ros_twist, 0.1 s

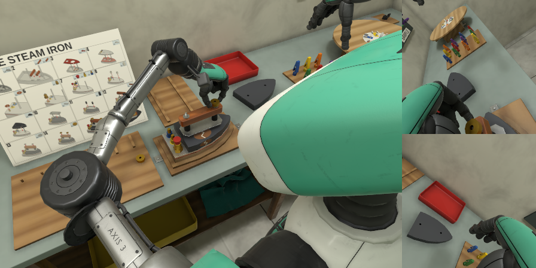R 381 -415 303, 0 0 -100, 98 -20 0, 96, tips 15 -12 123, 21 106 124, 4 106 125, -13 107 122, -28 104 102. L 501 -140 152, 0 -5 -100, 9 100 -5, 10, tips 15 -29 124, 15 -65 125, 7 -44 69, -10 -40 61, -21 -40 55. Base. Camera 73 240 655, 53 -40 -75, -62 -78 -2

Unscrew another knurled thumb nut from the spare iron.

right_twist: {linear: {x: 0.000, y: 0.000, z: 0.000}, angular: {x: 0.00, y: 0.00, z: 0.00}}
right_gripper: {position: 0.096}
right_thumb: {thumb_x: 0.000, thumb_y: 0.000, thumb_z: 0.000}
right_index: {index_x: 0.000, index_y: 0.000, index_z: 0.000}
right_middle: {middle_x: 0.000, middle_y: 0.000, middle_z: 0.000}
right_ring: {ring_x: 0.000, ring_y: 0.000, ring_z: 0.000}
right_little: {little_x: 0.000, little_y: 0.000, little_z: 0.000}
left_twist: {linear: {x: -0.003, y: -0.001, z: 0.002}, angular: {x: 0.05, y: 0.01, z: 1.67}}
left_gripper: {position: 0.000}
left_thumb: {thumb_x: 0.000, thumb_y: -0.013, thumb_z: -0.001}
left_index: {index_x: 0.009, index_y: 0.016, index_z: -0.009}
left_middle: {middle_x: 0.000, middle_y: 0.000, middle_z: -0.009}
left_ring: {ring_x: 0.000, ring_y: 0.000, ring_z: 0.000}
left_little: {little_x: 0.000, little_y: 0.000, little_z: 0.000}
cmd_vel: {linear: {x: 0.000, y: 0.000}, angular: {z: 0.00}}
